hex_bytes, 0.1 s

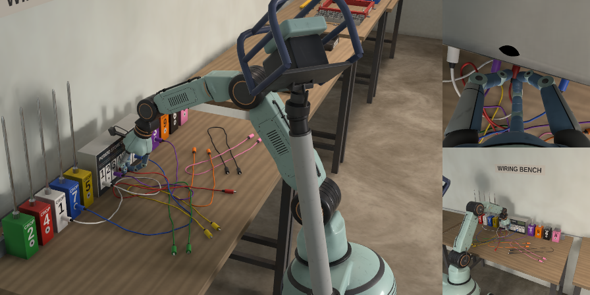R -276 959 1755, -35 93 14, 55 8 83, 4, tips 0 -16 145, 6 5 145, -4 5 141. Base. Camera 1005, 1 45 90, 100 -3 0

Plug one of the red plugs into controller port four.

7D180C7EB800800800FFF8007338668E689A8B374D88088D806800800
